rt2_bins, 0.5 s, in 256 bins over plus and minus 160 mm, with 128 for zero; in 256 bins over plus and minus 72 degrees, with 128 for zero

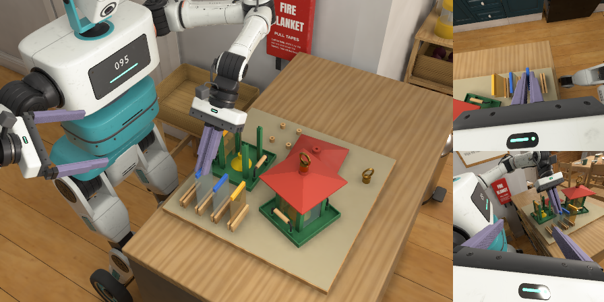R 256 -216 1145, 23 88 -41, 86 -38 -33, 128. L 451 -64 1025, 3 -56 -83, -100 -8 2, 7. Base. Camera 1001 -635 1878, -45 54 -71, 80 60 -5

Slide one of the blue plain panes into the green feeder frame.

0 128 128 128 128 128 128 0 130 135 165 128 127 144 255 128 128 128
